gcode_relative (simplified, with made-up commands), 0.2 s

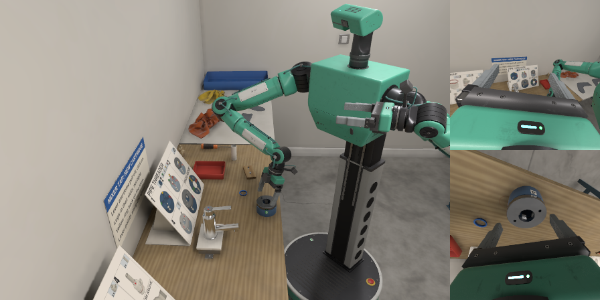R 410 -132 932, 31 -8 -95, 25 97 0, 105. L 482 243 1491, 42 -91 -7, -91 -41 -7, 110. Base. Camera 1274 736 1899, -51 -69 -51, -79 61 -4

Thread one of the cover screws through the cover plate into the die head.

T1 G91 G1 X-19.5 Y-38.7 Z15.2 A3.6 B1.1 C4.2 S84.6
T2 G91 G1 X0.4 Y0.7 Z-0.2
